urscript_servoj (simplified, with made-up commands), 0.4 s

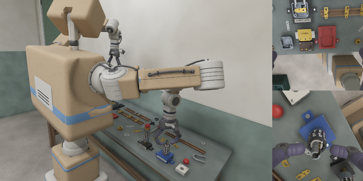R joints 112 53 -127 129 -70 -4 16, 293 -353 80, 1 -6 -100, -82 56 -4, 34, tips 0 -26 130, 0 25 131. L joints 136 17 -115 87 -84 43 -118, 400 204 327, 0 0 -100, 0 -100 0, 126, tips 0 75 146, 0 -74 147. Torso joints 550. Base. Camera -314 -689 569, 69 65 -32, 70 -71 7
right: servoj([1.9464, 0.9329, -2.2126, 2.2541, -1.2200, -0.0765, 0.2767])
right: rq_move(186)
right: set_thumb([0.000, -0.026, 0.130])
right: set_index([0.000, 0.025, 0.131])
left: servoj([2.3799, 0.2979, -2.0085, 1.5199, -1.4722, 0.7583, -2.0543])
left: rq_move(0)
left: set_thumb([0.000, 0.075, 0.146])
left: set_index([0.000, -0.074, 0.147])
set_torso([0.550])
set_base([0.000, 0.000, 0.0000])

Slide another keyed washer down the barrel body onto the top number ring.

right: servoj([2.0699, 0.8015, -2.0745, 2.3569, -1.2901, 0.1207, 0.5187])
right: set_index([0.000, 0.024, 0.130])
left: servoj([2.3788, 0.2983, -2.0103, 1.5180, -1.4717, 0.7581, -2.0567])
